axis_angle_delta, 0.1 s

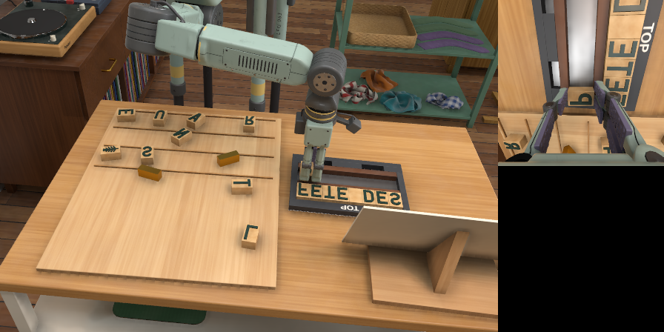R 538 404 49, -9 -2 -100, 97 22 -9, 44. Base. Camera 1369 521 728, -73 -23 -64, -33 94 3

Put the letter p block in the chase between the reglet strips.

position: -0.2 -0.3 -0.8; rotation: 0.17 -0.99 0.00 4.6; gripper: 3.8
base: 0.0 0.0 0.0
